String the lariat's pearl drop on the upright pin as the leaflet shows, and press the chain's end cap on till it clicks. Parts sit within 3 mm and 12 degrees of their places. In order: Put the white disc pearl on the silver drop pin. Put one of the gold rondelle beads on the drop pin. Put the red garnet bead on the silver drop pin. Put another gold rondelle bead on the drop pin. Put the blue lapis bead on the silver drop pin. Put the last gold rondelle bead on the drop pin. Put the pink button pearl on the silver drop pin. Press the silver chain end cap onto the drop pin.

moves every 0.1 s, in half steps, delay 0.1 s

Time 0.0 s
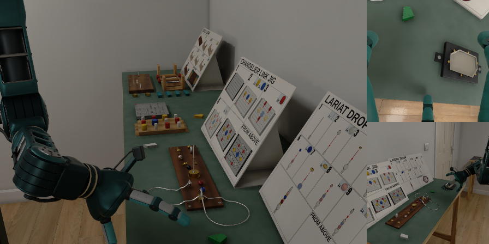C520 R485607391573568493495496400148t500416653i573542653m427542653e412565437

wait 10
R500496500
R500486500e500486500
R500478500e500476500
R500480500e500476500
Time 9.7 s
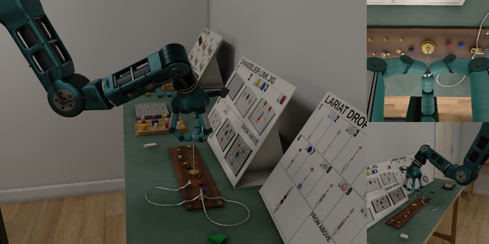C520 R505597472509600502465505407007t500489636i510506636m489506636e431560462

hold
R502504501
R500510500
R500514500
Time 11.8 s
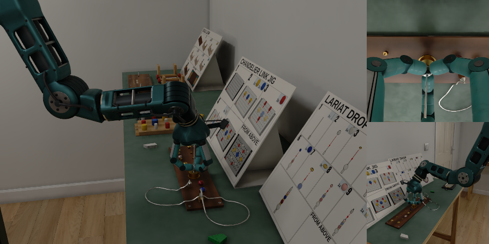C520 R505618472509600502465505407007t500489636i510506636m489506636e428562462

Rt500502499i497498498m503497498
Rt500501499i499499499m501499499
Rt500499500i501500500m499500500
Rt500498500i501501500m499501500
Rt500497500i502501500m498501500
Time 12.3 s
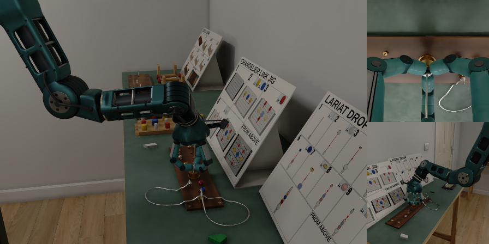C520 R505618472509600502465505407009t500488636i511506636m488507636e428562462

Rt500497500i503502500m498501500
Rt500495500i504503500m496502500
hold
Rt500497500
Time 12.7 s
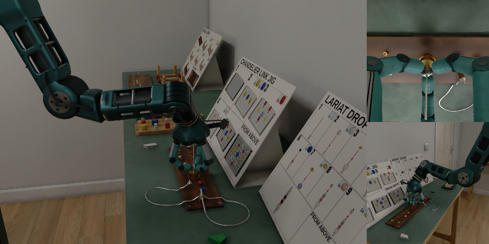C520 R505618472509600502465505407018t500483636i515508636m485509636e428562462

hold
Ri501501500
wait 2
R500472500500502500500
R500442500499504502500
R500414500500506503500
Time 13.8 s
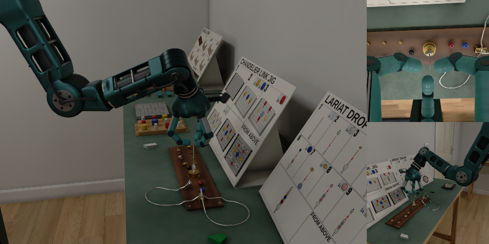C520 R504599475507600501460504409021t500481636i516509636m484509636e430561463

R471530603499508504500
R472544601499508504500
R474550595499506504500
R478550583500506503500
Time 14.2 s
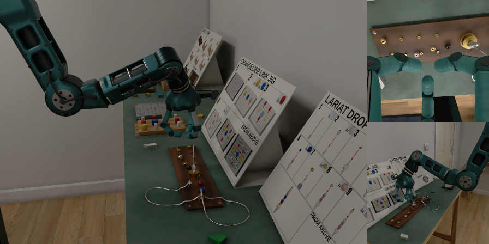C520 R498604497504600500454502411021t500481636i516509636m484509636e425563470

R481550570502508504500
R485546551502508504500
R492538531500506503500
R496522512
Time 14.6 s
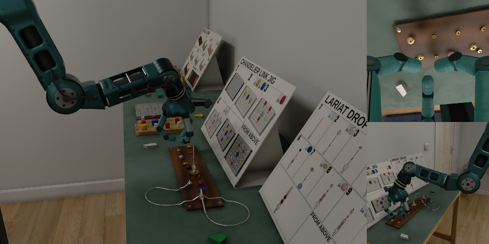C520 R494615512500600500450500414021t500481636i516509636m484509636e423563475

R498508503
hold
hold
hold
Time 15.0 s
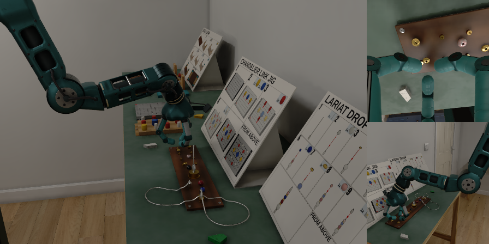C520 R493618514500600500449500414021t500481636i516509636m484509636e422563475

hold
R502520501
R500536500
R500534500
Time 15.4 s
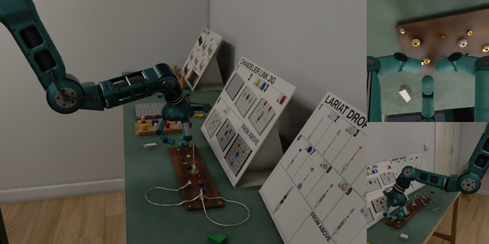C520 R493619514500600500449500414021t500481636i516509636m484509636e422563475

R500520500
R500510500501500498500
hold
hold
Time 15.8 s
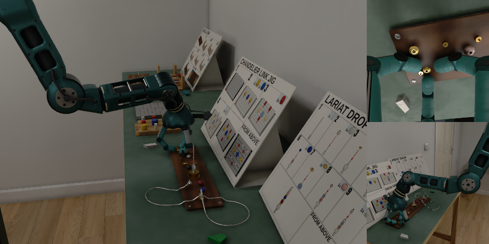C520 R493624514500600500449500414021t500481636i516509636m484509636e422563475

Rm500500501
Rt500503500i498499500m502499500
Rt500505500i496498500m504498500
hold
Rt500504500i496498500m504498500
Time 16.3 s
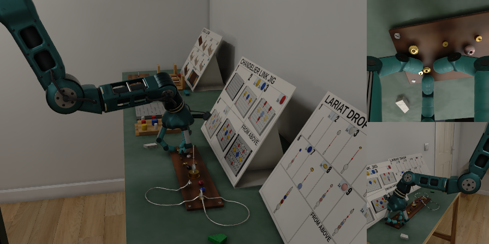C520 R493624514500600500449500414017t500484636i515509636m485508636e422563475

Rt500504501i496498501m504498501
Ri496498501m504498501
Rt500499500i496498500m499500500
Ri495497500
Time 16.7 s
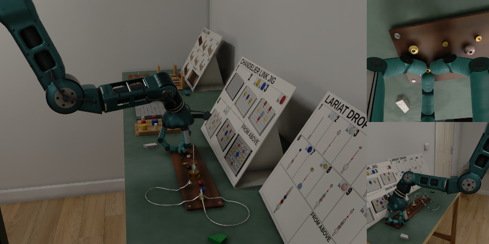C520 R493624514500600500449500414007t500489637i510506637m489506637e422563475

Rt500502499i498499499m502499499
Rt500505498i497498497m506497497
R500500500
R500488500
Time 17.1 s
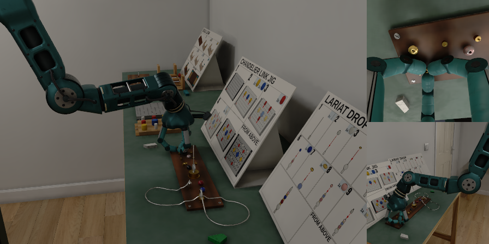C520 R493624514500600500449500414006t500488636i508504636m489507636e422563475

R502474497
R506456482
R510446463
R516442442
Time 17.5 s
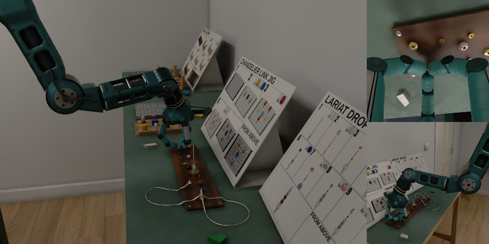C520 R494619512500600500449500414006t500489637i508505636m489506637e422563475

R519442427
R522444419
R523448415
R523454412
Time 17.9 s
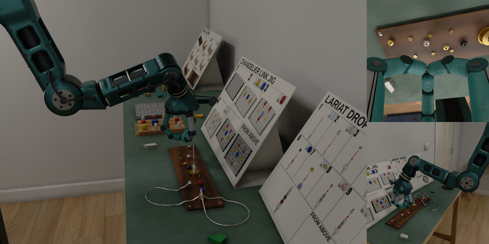C520 R497607498501600501449501414006t500489637i508505636m489506637e424563471

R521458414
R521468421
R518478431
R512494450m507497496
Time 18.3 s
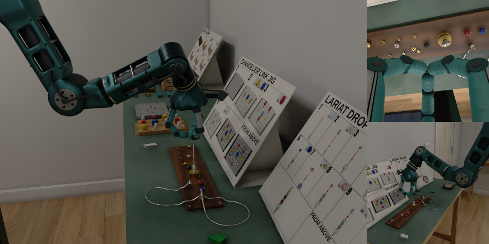C520 R502598480501600501449501414006t500489637i508505636m489506637e430561465

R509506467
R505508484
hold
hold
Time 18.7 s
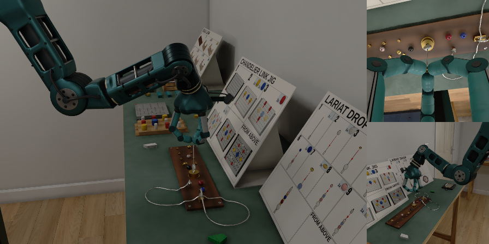C520 R504598472500600500449500414006t500489637i508505636m489506637e432560463

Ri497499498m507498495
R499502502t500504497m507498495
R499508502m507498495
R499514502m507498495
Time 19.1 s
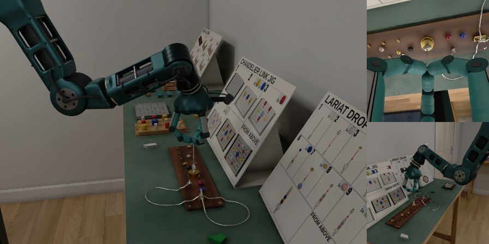C520 R504599472500600500449500414006t500489637i508505636m489506637e432560463

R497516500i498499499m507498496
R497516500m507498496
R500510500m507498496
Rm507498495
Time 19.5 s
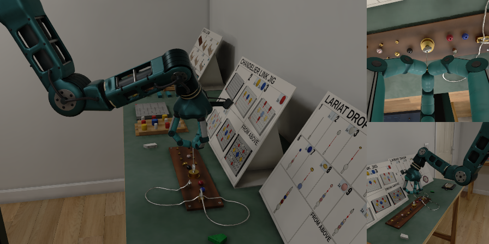C520 R504602472500600500449500414006t500489637i508505636m489506637e431560463

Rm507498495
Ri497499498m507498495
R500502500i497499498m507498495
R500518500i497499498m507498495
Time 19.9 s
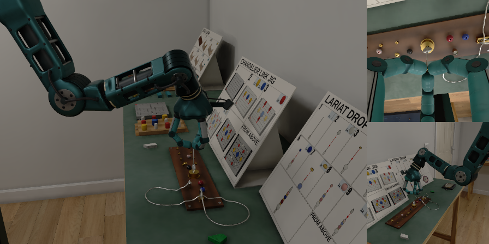C520 R504602472500600500449500414006t500489636i508505636m489506637e431560463

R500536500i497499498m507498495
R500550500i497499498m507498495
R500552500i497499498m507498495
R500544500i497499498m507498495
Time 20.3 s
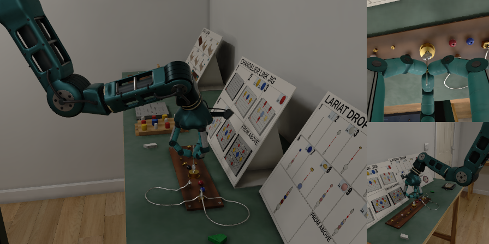C520 R504611472500600500449500414006t500489636i508505636m489506637e430561463

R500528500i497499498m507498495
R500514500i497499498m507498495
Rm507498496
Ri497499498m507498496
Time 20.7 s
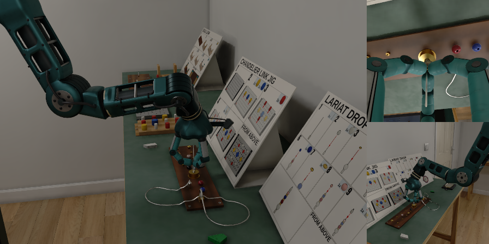C520 R504615472500600500449500414006t500489636i508505636m489506636e429561463

Ri497499498m507498496
Rt500503498i498499499m506499497
Rt500501499i499500499m502499499
Rt500499500i501500500m499500500
Rt500498500i501501500m499501500
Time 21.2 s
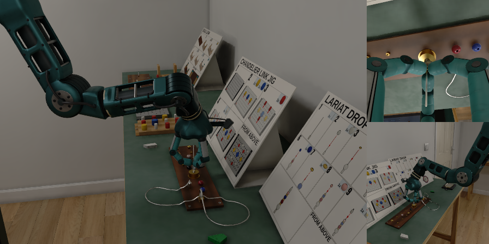C520 R504615472500600500449500414006t500489636i508505636m489506637e429561463

Rt500498500i502501500m498501500
Rt500497500i503502500m497502500
Rt500494500i507504500m495503500
Rm497502500
